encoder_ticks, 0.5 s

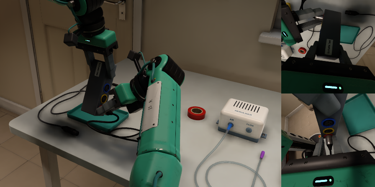R joints 84 -14 -71 63 -57 91 -45, 438 279 127, -67 37 -64, 68 66 -33, 24. L joints -6 130 26 124 -60 79 -91, 437 345 213, 17 12 -98, -71 71 -3, 55. Torso joints 401. Camera 398 -405 537, 17 87 -46, 98 -18 3
3006,1893,1246,2762,1402,3082,1534,24,1984,3527,2344,3456,1366,2946,1016,55,401

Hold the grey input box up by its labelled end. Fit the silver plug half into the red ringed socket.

3004,1898,1246,2763,1403,3085,1531,24,1986,3525,2344,3456,1366,2945,1018,46,401
